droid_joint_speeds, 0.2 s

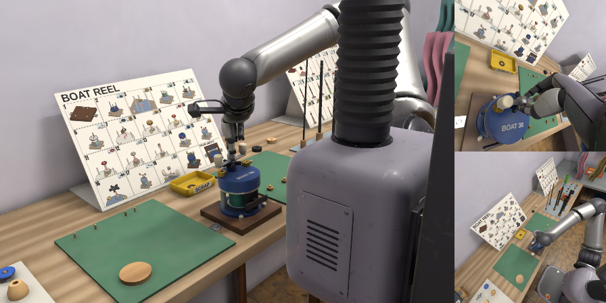R joints 155 38 46 131 -85 -80 115, 408 -129 135, 0 0 -100, 77 -64 0, 7, tips 12 26 105, 13 52 106, 6 38 53, -8 36 47. Torso joints 598. Base. Camera -158 409 429, 69 -64 -35, -69 -72 -5

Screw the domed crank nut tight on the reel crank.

[0.00, 0.01, 0.00, 0.00, 0.00, 0.00, 0.00, 0.86, -0.001, -0.017, 0.001, -0.003, 0.020, 0.001, 0.000, 0.000, 0.000, 0.000, 0.000, 0.000, 0.000, 0.000, 0.000, 0.00]
